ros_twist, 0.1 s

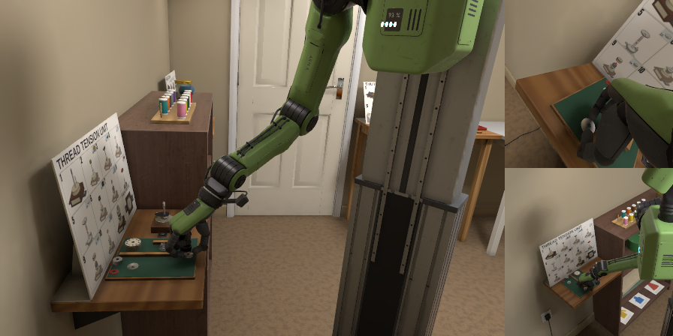R 375 -325 19, 2 -2 -100, 94 -34 3, 10, tips 17 29 107, 18 63 108, 6 44 65, -10 41 58. Base. Camera 848 272 516, -71 -61 -34, -66 75 4

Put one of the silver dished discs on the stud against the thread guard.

twist: {linear: {x: -0.004, y: -0.008, z: 0.019}, angular: {x: 0.00, y: 0.00, z: 0.00}}
gripper: {position: 0.008}
thumb: {thumb_x: 0.000, thumb_y: 0.000, thumb_z: 0.000}
index: {index_x: 0.000, index_y: 0.000, index_z: 0.000}
middle: {middle_x: 0.000, middle_y: -0.007, middle_z: 0.013}
ring: {ring_x: 0.000, ring_y: 0.008, ring_z: 0.014}
cmd_vel: {linear: {x: 0.000, y: 0.000}, angular: {z: 0.00}}
